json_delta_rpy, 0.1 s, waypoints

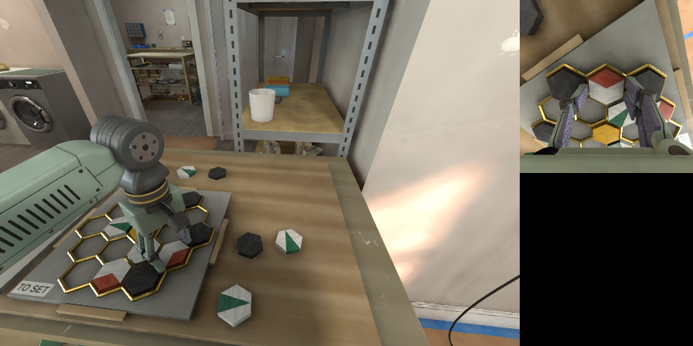R 484 237 53, 1 0 -100, -88 47 0, 62. Base. Head 8 35. Camera 243 13 431, 81 12 -57, 15 -99 0

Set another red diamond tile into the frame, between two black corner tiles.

{"arm": {"position": {"x": 1.0, "y": -3.4, "z": 7.5}, "rotation": {"roll": 0.0, "pitch": 0.0, "yaw": 0.6}}, "base": {"forward": 0.7, "left": -0.1, "turn_left": 0.0}}
